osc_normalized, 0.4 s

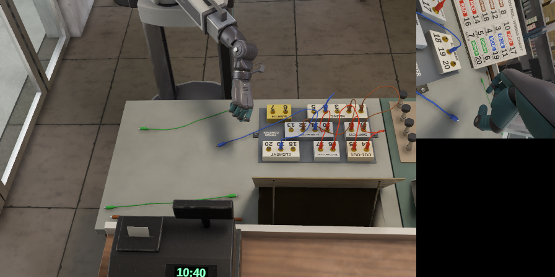R 600 315 143, 20 -40 -89, 91 42 1, 12, tips 17 25 104, 18 69 105, 7 36 87, -9 31 79, -18 32 71. Base. Camera 1809 494 1484, -63 -15 -76, -13 99 -9

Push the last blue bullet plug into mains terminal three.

[0.042, -0.352, -0.280, -0.394, -0.206, -0.015, 0.72, 0.000, 0.000, 0.000, 0.000, 0.000, 0.000, 0.000, 0.000, 0.000, 0.000, 0.000, 0.000, 0.000, 0.000, 0.000, 0.000, 0.000, 0.000]
